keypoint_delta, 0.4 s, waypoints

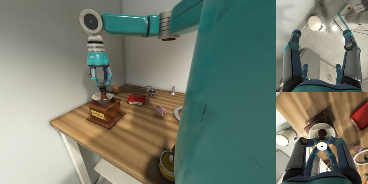R -157 120 385, 0 100 1, 98 0 -20, 22, tips 0 -18 122, 18 0 122, 0 18 122, -18 0 122. L -461 -34 -380, 0 100 0, 51 0 86, 126, tips 0 73 123, 73 0 123, 0 -73 123, -73 0 123. Base. Head -59 22. Camera 1156, 0 38 92, 100 0 0

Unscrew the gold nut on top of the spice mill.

R500499500497500510504500489t500496500i503500500m500503500r497500500 L500500500 B500500500 E501500
